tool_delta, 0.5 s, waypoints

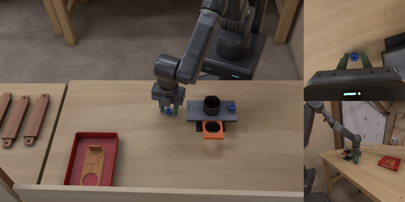R 7 954 727, 0 100 0, 95 0 -30, 40. Base. Camera 972, -5 78 63, 100 6 0

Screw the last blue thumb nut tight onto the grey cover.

R500501495500500496460 B500500500
